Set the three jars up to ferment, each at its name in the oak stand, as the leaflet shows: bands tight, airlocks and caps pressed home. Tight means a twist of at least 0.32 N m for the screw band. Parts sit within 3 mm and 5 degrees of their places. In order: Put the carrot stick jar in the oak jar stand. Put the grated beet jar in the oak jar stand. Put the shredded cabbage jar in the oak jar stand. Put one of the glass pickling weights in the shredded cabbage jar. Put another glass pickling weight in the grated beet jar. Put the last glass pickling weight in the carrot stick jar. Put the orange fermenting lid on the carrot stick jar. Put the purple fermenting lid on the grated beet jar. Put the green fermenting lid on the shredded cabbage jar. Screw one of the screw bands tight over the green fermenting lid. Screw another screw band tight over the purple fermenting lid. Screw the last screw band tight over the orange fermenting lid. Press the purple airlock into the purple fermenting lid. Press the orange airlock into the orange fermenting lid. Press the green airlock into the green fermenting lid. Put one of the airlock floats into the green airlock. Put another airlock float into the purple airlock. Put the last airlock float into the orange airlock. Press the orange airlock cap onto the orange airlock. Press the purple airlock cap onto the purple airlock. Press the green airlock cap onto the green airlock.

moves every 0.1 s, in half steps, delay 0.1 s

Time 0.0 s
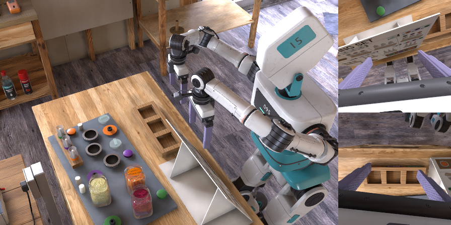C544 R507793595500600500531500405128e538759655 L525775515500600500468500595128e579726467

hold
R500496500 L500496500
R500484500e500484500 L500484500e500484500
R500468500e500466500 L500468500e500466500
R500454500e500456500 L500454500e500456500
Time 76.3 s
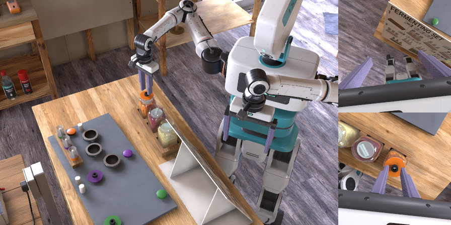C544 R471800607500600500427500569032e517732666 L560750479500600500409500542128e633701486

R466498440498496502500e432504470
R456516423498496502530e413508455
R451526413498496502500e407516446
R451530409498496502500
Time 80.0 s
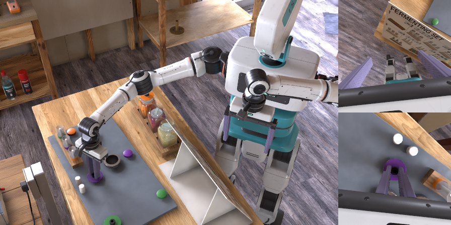C544 R418834514495600493417500555020e468763578 L560750479500600500409500542128e633701486

R500480500
R500474500
R500474500
hold
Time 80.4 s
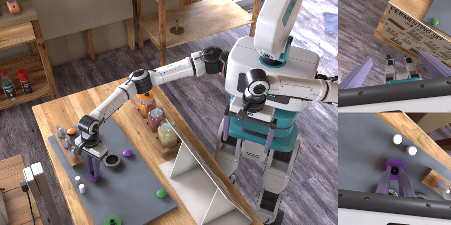C544 R418831514495600493417500555020e468762578 L560750479500600500409500542128e633701486

R500496500
hold
hold
R511492513500492500500
R524484528500484500500
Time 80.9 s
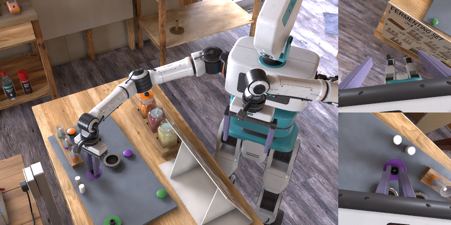C544 R418829514495600493417500555020e468761578 L560750479500600500409500542128e633701486

R543472549500476500500
R558464564500470498500
R566460572500466498500
R568460572500464496500
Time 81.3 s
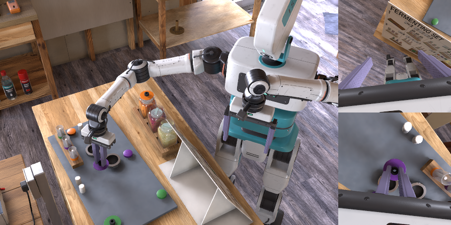C544 R427823523495600492409499540020e465759595 L560750479500600500409500542128e633701486

R568460570502462496500
R566460570502462496500
R566458572500464498500
R566458572500464498500
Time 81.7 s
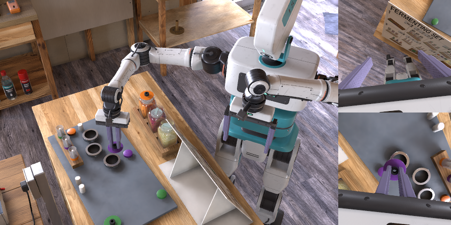C544 R441815539498600491401499514020e468751616 L560750479500600500409500542128e633701486

R566460572502464496500
R566460570502462496500
R566458570500462498500e544468571
R566460572500464498500e550474571
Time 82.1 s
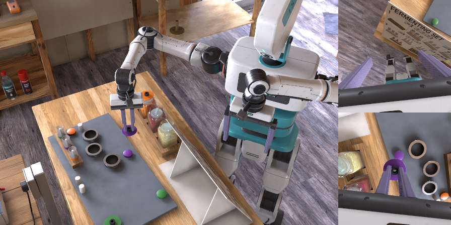C544 R456806555500600491401499486020e475742633 L560750479500600500409500542128e633701486

R566468574500464498500e556476567
R568480574502464498500e562480568
R568492574502464498500
R566502572500464498500
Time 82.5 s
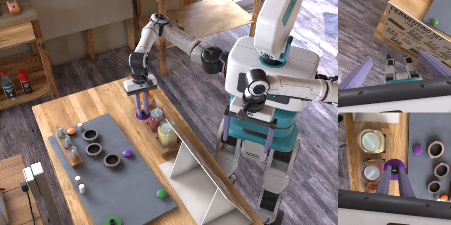C544 R471799571502600492408499460020e488737649 L560750479500600500409500542128e633701486

R553506557500472498500
R536504538500482498500
R517502519502490498500
hold
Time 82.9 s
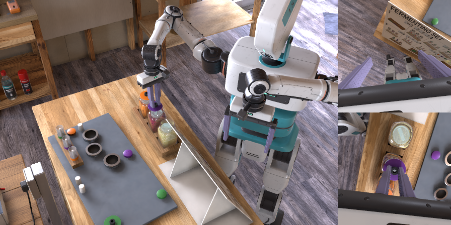C544 R482800583504600492419499442020e502735660 L560750479500600500409500542128e633701486

hold
hold
R500506500
R500514500
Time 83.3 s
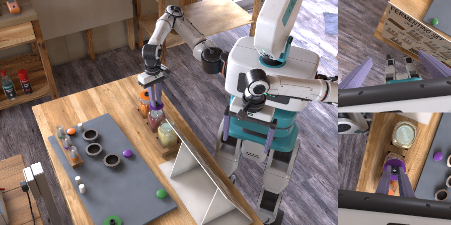C544 R483800584505600493420500440020e502735660 L560750479500600500409500542128e633701486

R500520500
R500520500
R500518500
R500514500
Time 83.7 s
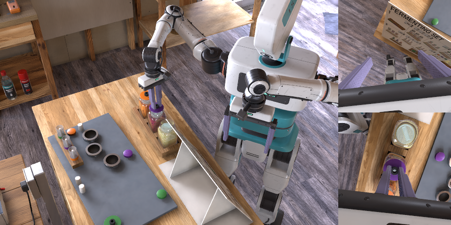C544 R483804584505600494420500440020e503734660 L560750479500600500409500542128e633701486

R500508500
hold
hold
R500502500500500500514
R500502500500500500512
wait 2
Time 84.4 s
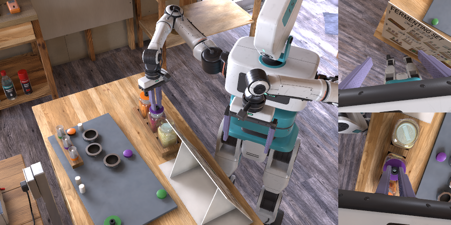C544 R483805584505600493420500440020e502734660 L560750479500600500409500542128e633701486

hold
hold
R500496500
R500490500e500508502
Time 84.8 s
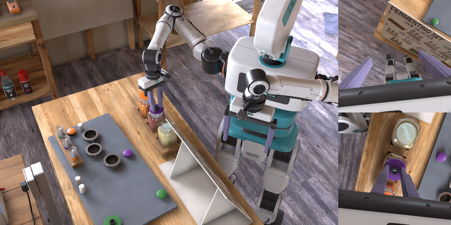C544 R483806584505600494420500440032e502734660 L560750479500600500409500542128e633701486

R500482500
R500472500
R496464492498504500500
R493462480496512498500
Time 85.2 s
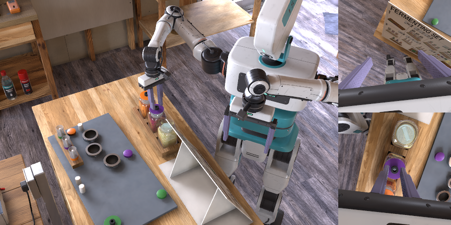C544 R483802584505600493420500440032e503735660 L560750479500600500409500542128e633701486

R488474459496518496500
R482492437496520498500
R475506418496522498530
R471514408496526498500
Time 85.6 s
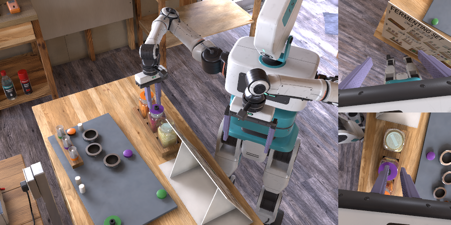C544 R480796576506599490413500450032e495735655 L560750479500600500409500542128e633701486

R470516402494526498500
R468518400494526500500
R468518400494526500500
R468518400492528500500
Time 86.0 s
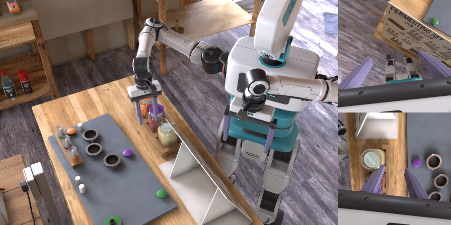C544 R474799555505599486405501468062e479740638 L560750479500600500409500542128e633701486

R466518400492528502500
R466518400494526502500
R466518400494526502500
R466518400492528502500e479530415
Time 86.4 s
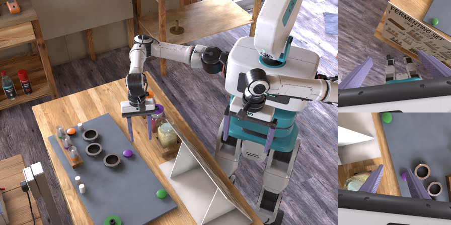C544 R467803533503598481401501488062e469749619 L560750479500600500409500542128e633701486

R466516400492528502500
R464516400492526504500
R466520402494526504500
R464518402494526504500
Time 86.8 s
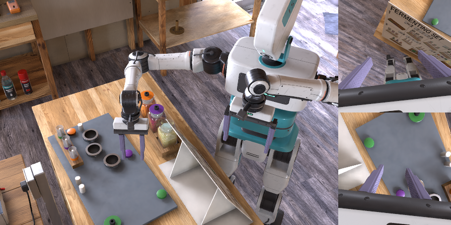C544 R460808510499597477400501509062e465756600 L560750479500600500409500542128e633701486

R464516400492526504500
R464516402492528506500
R464516402494528506500
R462516402494526506500
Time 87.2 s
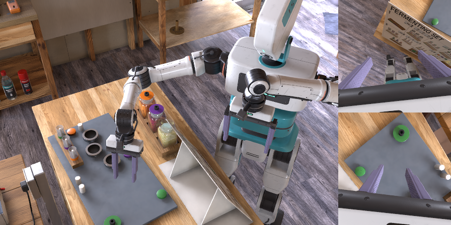C544 R453812489493596473404501529062e467761580 L560750479500600500409500542128e633701486

R462516402494526506500
R462516402492526506500
R467512414494524506500
R474508438496518506500
